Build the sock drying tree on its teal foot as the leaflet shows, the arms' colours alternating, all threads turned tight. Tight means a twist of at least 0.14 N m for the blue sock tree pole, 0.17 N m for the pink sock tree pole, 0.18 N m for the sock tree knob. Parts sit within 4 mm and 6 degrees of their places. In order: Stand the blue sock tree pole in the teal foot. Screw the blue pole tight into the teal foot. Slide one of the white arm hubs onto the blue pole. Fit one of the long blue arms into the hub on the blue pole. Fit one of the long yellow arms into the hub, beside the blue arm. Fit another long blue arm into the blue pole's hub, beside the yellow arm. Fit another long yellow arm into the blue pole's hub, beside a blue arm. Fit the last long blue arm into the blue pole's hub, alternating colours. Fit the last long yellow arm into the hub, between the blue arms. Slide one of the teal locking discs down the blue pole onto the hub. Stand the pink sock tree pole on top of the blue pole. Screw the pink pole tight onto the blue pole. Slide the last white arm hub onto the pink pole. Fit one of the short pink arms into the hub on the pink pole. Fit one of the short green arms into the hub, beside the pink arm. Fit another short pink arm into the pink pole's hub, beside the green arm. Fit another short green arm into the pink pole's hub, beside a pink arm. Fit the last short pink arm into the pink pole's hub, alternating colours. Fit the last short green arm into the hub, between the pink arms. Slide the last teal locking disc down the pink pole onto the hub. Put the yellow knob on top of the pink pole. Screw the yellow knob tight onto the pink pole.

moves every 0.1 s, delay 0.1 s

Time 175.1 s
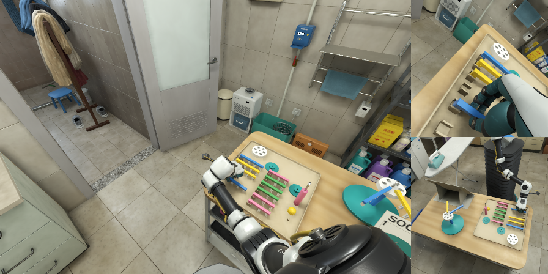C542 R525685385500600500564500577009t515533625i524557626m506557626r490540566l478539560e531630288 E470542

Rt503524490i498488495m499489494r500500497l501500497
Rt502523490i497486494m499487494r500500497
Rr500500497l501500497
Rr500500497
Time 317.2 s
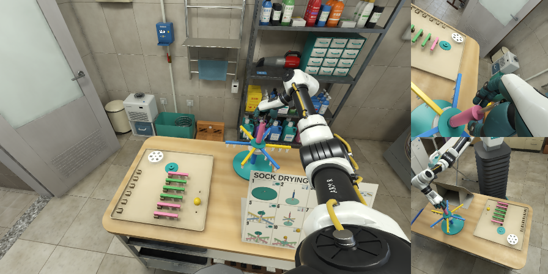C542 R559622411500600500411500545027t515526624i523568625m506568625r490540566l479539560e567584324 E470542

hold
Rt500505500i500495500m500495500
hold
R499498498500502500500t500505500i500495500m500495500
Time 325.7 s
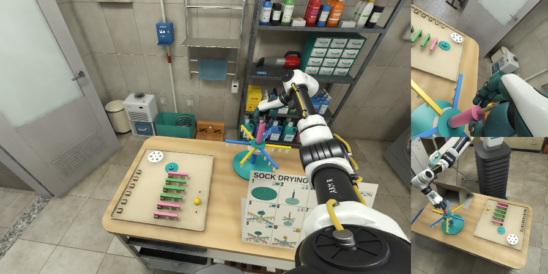C542 R559622411500600500411500545027t514525624i523567625m506568625r490540561l478540555e567584324 E470542

R500498497i500501500
Rr500500502l501500502
Rr500500502
Rt501509500i500491500m500496500r500500503l501499503
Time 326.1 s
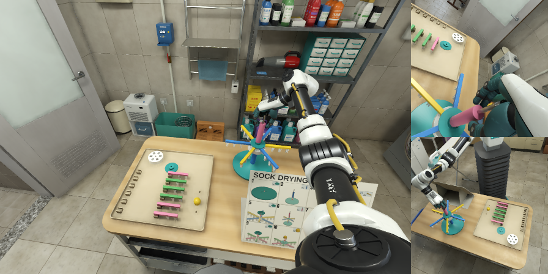C542 R559622411500600500411500545028t514525624i523568625m506568625r490540563l478539557e567584325 E470542

hold
R499498498500501500500t500501500i500496500m500496500l500500501
Rt500498500i500501500m500496501
R500498498500503500500m500496501
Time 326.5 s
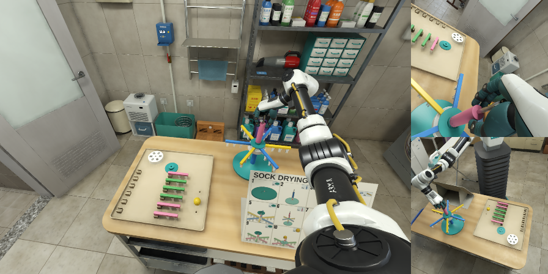C542 R559622411500600500411500545021t515527625i524563626m506563625r490540566l479539560e567584325 E470542

R500498498500506500500t501506499i499497499m500499499
R500498498500511500500t502519495i499491498m500495497r500500498l500500498
R500498498501516500500t503524492i498488496m500492495r500500497l501500497
R500498497501519500500t503522493r500500497
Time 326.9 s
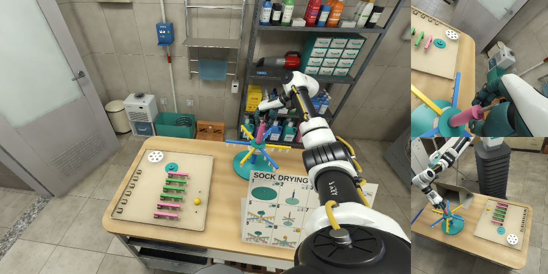C542 R559622411500600499416501554017t514529624i524563625m506561625r490540565l478539558e569585323 E470542

R499498497500521500500i498487496m500491496r500500497l501501497
R499497498500523500500t506523492i498486496m499490496r500500497
R499498499500526500500t508525491i497486495m499488495r500500497l500500498
R499498499501529500500t509526490r500500497l500500498
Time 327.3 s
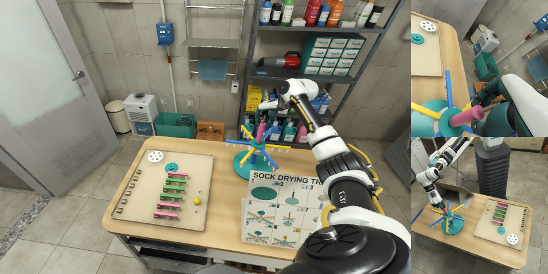C542 R559622411500600499434500575016t510530624i525561625m506561624r490540561l479540555e577588316 E470542

R499497498501530500500t510525491m500489495l500500498
R499497498501525500500t511524492i498488496m499490496r500501497l500501498
R500497499500515500500t513522493i498489496m499490496
Rt514521493l500501499
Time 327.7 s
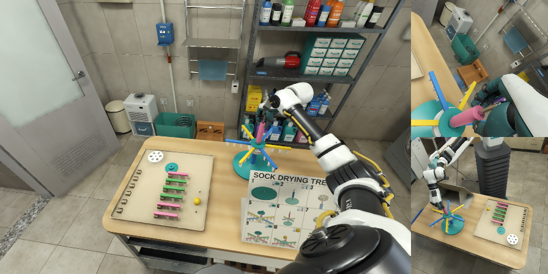C542 R559622411500600500464500593015t508531623i525560625m506561625r490541557l479540552e582590311 E470542

R499497499t515519494i497490497m500492497r500501499l500501499
Rt515518494
R499497499500501500500m500493497r500502499
Rt511513496i497492497m500495498
Rt503505499i499497499m500498499r500499500
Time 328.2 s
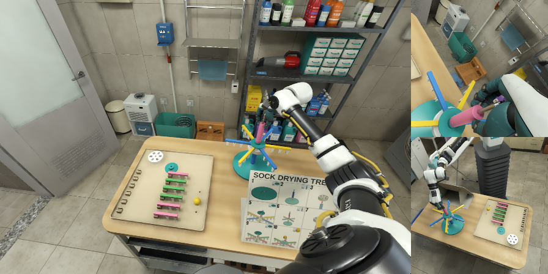C542 R559622411500600500466500594015t510531624i525561626m506561625r490543556l478541551e581590310 E470542

R499498498t499499500i500501500m500501500
Rt500497500i500503500m500503500
Rt500496500i500505500m500505500
Rt504484500i500515499m500516500r500499502l500499504
Rt505475500i499526500m500522501r500500505l500499503
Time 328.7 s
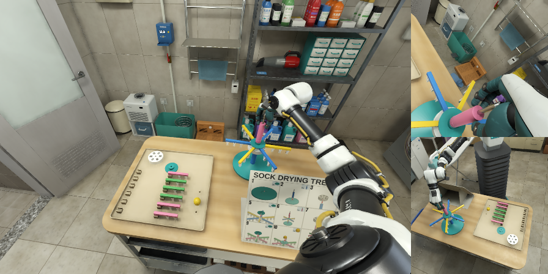C542 R559622411500600500467500594022t509527624i525564626m506564625r490541556l478541551e581590310 E470542

Rt505472501i499533500m500528502r500499505l501498506
Rm500524500
Rt501489499r499501504l501499504
Rr499501504l500500502
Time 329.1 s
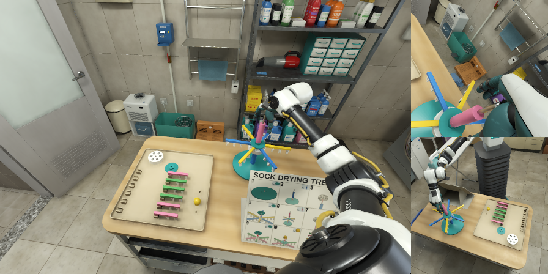C542 R559622411500600500467500594086t514497625i524599626m506596627r491540562l479539557e581590310 E470542

Rt501498500r500500502
Rt501499500r500500502
hold
Rr500500501
hold
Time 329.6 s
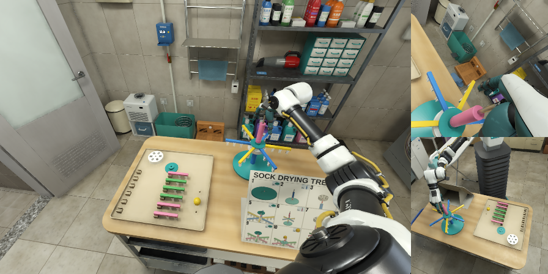C542 R559622411500600500467500594094t515492624i524602625m506602625r490541566l478539559e581590310 E470542

R499497499
R499493499
R499487499
R499473499500502500500
R500460498500505500500
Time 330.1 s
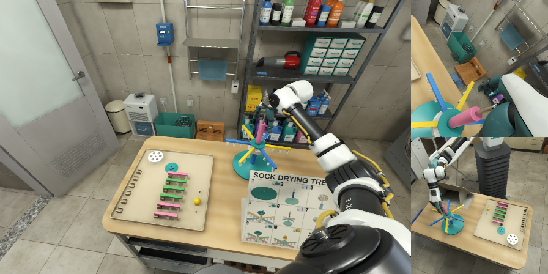C542 R558619411500600500467500594094t515492624i524602625m506602625r490541566l479539559e581590311 E470542

R500448499500508500500
R497447498500510500500
R487463496500513500500
R476485494500516499500
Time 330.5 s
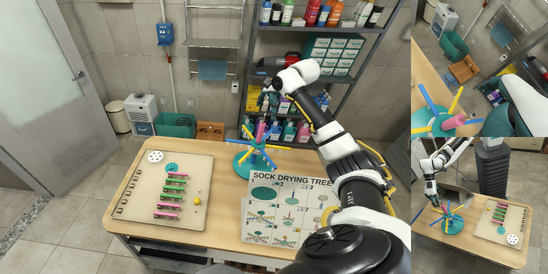C542 R558601411499600500477500597094t515492624i524602625m506602625r490541566l479539559e581585314 E470542

R465509492500519499500
R462522491500519500500
R465526492500516500500
R474520493500512500500
